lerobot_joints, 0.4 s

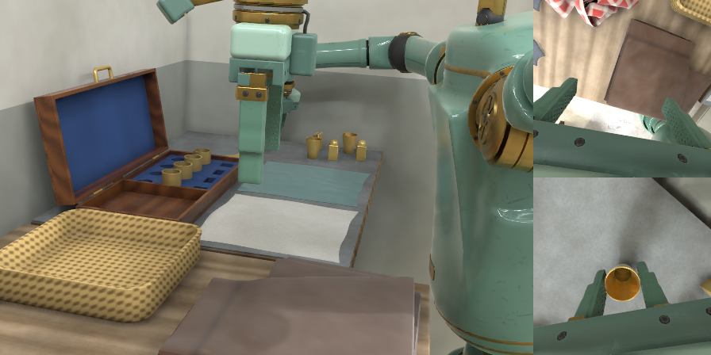R joints 112 80 -104 81 -124 87 -157, 516 -610 47, 17 -19 -97, -71 -70 1, 38. L joints 20 129 7 115 162 -101 55, 396 385 259, 0 0 -100, 0 -100 0, 110. Torso joints 202. Base. Camera 317 954 411, 12 -95 -29, -99 -14 5
{"right_j1.pos": 111.5, "right_j2.pos": 80.2, "right_j3.pos": -103.7, "right_j4.pos": 80.9, "right_j5.pos": -124.5, "right_j6.pos": 87.2, "right_j7.pos": -157.5, "right_grip.pos": 35, "left_j1.pos": 19.8, "left_j2.pos": 129.1, "left_j3.pos": 6.9, "left_j4.pos": 115.4, "left_j5.pos": 161.6, "left_j6.pos": -101.0, "left_j7.pos": 55.1, "left_grip.pos": 100, "t1.pos": 201.6, "forward.pos": 0.0, "left.pos": 0.0, "turn_left.pos": 0.0}

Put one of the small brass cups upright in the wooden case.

{"right_j1.pos": 113.8, "right_j2.pos": 80.3, "right_j3.pos": -102.7, "right_j4.pos": 81.1, "right_j5.pos": -126.2, "right_j6.pos": 91.4, "right_j7.pos": -159.7, "right_grip.pos": 32, "left_j1.pos": 19.8, "left_j2.pos": 129.1, "left_j3.pos": 6.9, "left_j4.pos": 115.4, "left_j5.pos": 161.6, "left_j6.pos": -101.0, "left_j7.pos": 55.1, "left_grip.pos": 100, "t1.pos": 201.6, "forward.pos": 0.0, "left.pos": 0.1, "turn_left.pos": 0.0}
